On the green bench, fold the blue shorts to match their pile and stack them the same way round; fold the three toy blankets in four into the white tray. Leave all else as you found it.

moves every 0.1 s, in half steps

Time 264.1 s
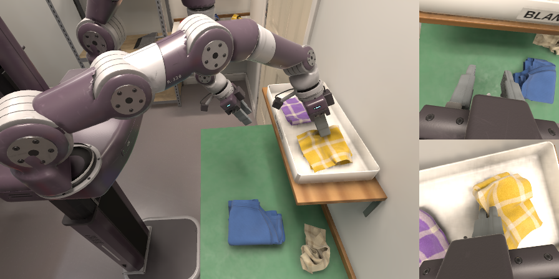C548 R576629366543586474489476404003e495551352 L526643403558581495491500400042e484527406

R497522517502498501500
R497514512
hold
hold
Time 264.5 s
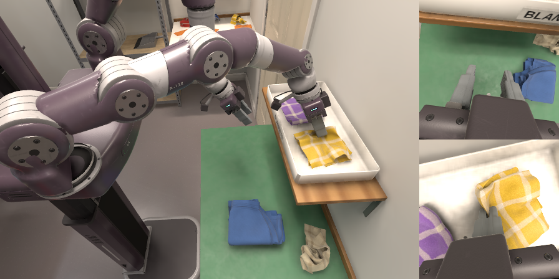C548 R576633369543587475490477403003e495556353 L526643403558581495491500400042e484527406

hold
hold
hold
R496498495
hold
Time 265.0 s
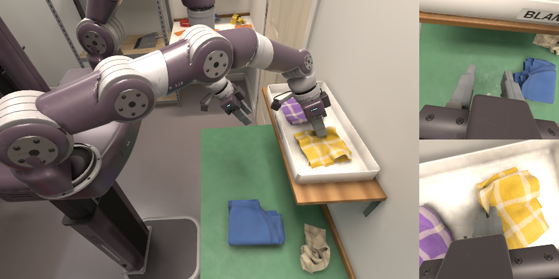C548 R576633369543587475490477403003e495555353 L526643403558581495491500400042e484527406

R495498497
hold
hold
R498478480499500497500
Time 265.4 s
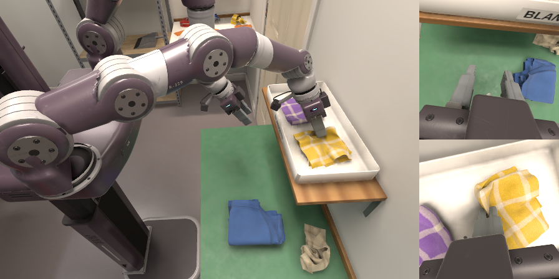C548 R576633369543587475490477403003e495555353 L526643403558581495491500400042e484527406

R497456461500500496500
R495444453500502496500
R495444453499502495500
R498444457497502493500
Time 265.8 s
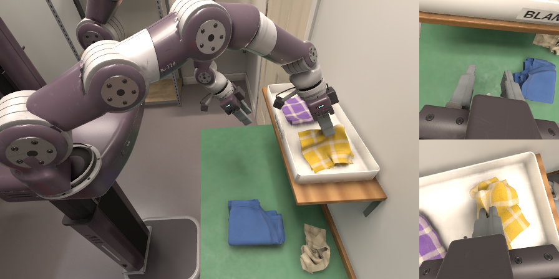C548 R576622359546585474489477403003e494541349 L526643403558581495491500400042e484527406

R498444460498500492500
R499440458499500486500
R500436456501500479500
R500436461501500475500
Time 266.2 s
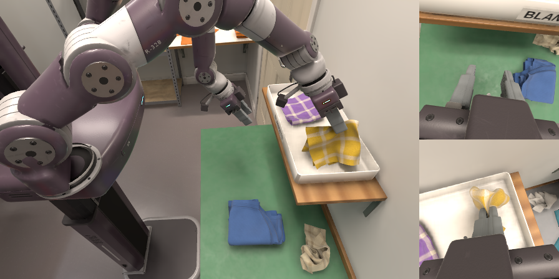C548 R577611352554580474487478403003e491528344 L526643403558581495491500400042e484527406

R501438463502500473500
R502444473502498473500
R505450484503496472500
R505454491505494468500
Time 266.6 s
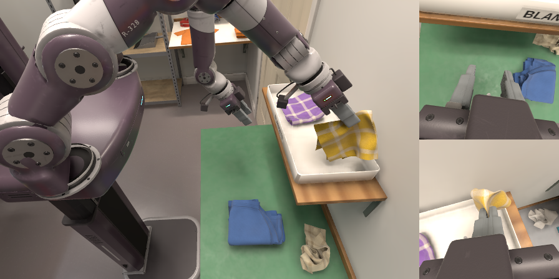C548 R578600347569568477484483403003e486518340 L526643403558581495491500400042e484527406

R506456494505494468500
R508458495505494468500e492482490 Le498500499
R507464497507492469500
R503478502505494480500
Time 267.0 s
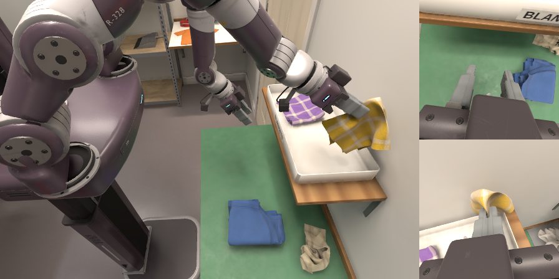C548 R579592346584552483486490402003e483514338 L526643403558581495491500400042e484527406

R499492502
hold
R498496499501500498500
hold
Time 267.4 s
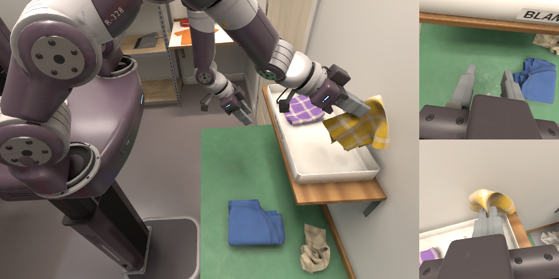C548 R580591346586549484486492401003e483514338 L526643403558581495491500400042e484527406

hold
hold
hold
R497498501
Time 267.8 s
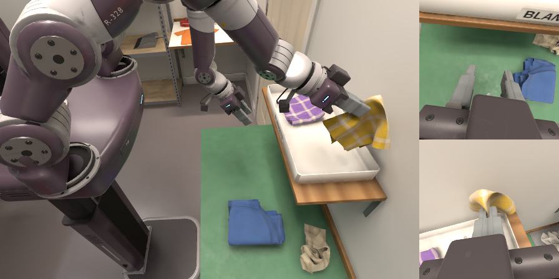C548 R580591346586549484486492401003e483514338 L526643403558581495491500400042e484527406

R499498502
hold
hold
hold
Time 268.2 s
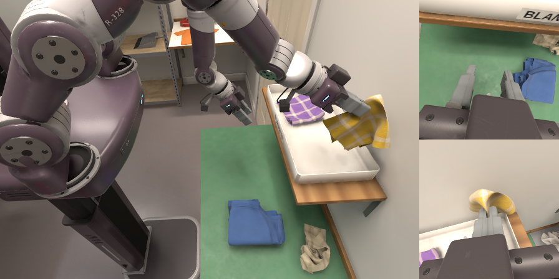C548 R580591346586549484486492401003e483514338 L526643403558581495491500400042e484527406

hold
hold
hold
R494498506506486501500
